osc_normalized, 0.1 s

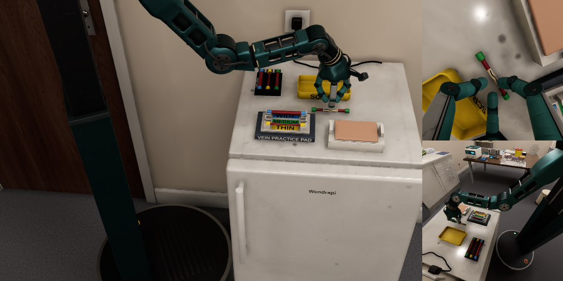R 597 -116 44, 0 0 -100, -100 -5 0, 19, tips 0 -18 153, 15 9 152, -15 9 152. Base. Camera -78 -1205 987, 19 73 -66, 95 -31 -7

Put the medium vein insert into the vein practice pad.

[-0.023, 0.049, 0.074, -0.010, -0.002, 0.090, 0.74, 0.000, 0.000, 0.000, 0.000, 0.000, 0.000, 0.000, 0.000, 0.000, 0.000, 0.000, 0.000]
